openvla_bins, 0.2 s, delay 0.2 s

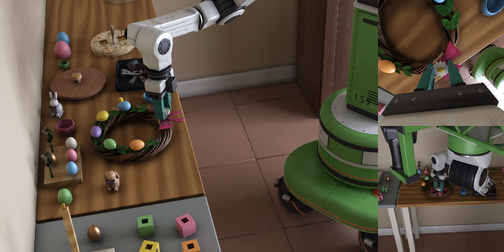R -75 -44 1819, 7 80 60, 37 -57 73, 35. Base. Camera 1117, -7 -80 -60

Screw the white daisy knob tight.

128 128 128 130 154 147 78 128 128 128
